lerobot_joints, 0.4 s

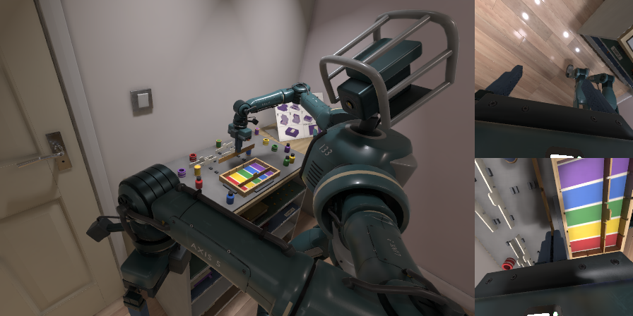R joints 111 59 -117 105 -82 79 -19, 448 -304 121, 0 -1 -100, -88 48 -1, 2. L joints -8 108 17 103 110 -93 17, 375 450 246, 0 0 -100, 0 -100 0, 110. Torso joints 354. Base. Camera 221 643 650, 20 -84 -51, -96 -28 8
{"right_j1.pos": 111.0, "right_j2.pos": 59.1, "right_j3.pos": -117.0, "right_j4.pos": 104.9, "right_j5.pos": -82.5, "right_j6.pos": 79.4, "right_j7.pos": -18.9, "right_grip.pos": 2, "left_j1.pos": -8.4, "left_j2.pos": 108.5, "left_j3.pos": 16.7, "left_j4.pos": 102.6, "left_j5.pos": 109.6, "left_j6.pos": -93.4, "left_j7.pos": 17.3, "left_grip.pos": 100, "t1.pos": 354.4, "forward.pos": 0.0, "left.pos": 0.0, "turn_left.pos": 0.0}

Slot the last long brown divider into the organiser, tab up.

{"right_j1.pos": 110.4, "right_j2.pos": 60.0, "right_j3.pos": -120.0, "right_j4.pos": 119.3, "right_j5.pos": -87.0, "right_j6.pos": 75.9, "right_j7.pos": -5.2, "right_grip.pos": 0, "left_j1.pos": -8.4, "left_j2.pos": 108.5, "left_j3.pos": 16.7, "left_j4.pos": 102.7, "left_j5.pos": 109.5, "left_j6.pos": -93.3, "left_j7.pos": 17.4, "left_grip.pos": 100, "t1.pos": 355.0, "forward.pos": 0.0, "left.pos": 0.0, "turn_left.pos": 0.0}
